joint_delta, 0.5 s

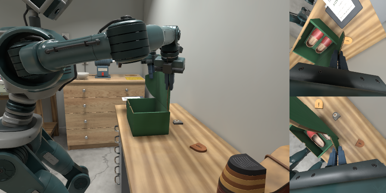R joints 104 43 -93 93 -79 80 -1, 525 -163 232, 17 22 -96, 78 -63 -1, 5. L joints 94 28 -79 75 93 -94 -18, 560 127 228, 7 -16 -98, 91 42 0, 4. Torso joints 366. Base. Camera 176 -849 387, 32 91 -25, 95 -32 3

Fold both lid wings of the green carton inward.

R528462474524470527767501 L516494477546487498758502 B500500500
